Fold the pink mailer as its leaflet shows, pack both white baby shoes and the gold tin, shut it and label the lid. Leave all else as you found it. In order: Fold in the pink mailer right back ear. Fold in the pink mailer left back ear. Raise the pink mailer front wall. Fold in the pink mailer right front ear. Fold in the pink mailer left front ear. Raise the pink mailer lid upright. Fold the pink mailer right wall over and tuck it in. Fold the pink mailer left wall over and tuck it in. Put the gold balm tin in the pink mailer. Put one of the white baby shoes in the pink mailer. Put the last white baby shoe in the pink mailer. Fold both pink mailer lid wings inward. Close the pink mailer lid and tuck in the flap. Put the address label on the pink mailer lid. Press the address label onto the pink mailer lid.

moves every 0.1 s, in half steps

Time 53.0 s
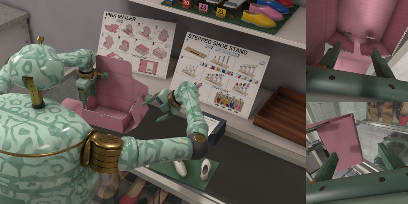C537 R497753567431567527562574475084e535721480 L429757595501600501462501407066e357708584

R434534527511500525500
R433522529509500521492
R433510529504502505500
R437500526499502481497
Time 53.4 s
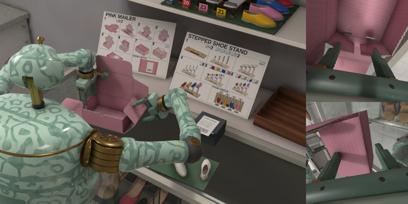C537 R485757572425558531554581478074e532729483 L429757595501600501462501407066e357708584

R438500525494502458500
R445504524492502441497
R453512526494504433500
R463516525497506436500
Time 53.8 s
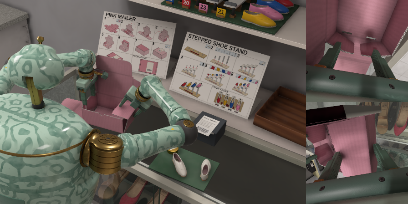C537 R472759578458586529583550474068e528719495 L429757595501600501462501407066e357708584

R478510515500506459500
hold
hold
hold
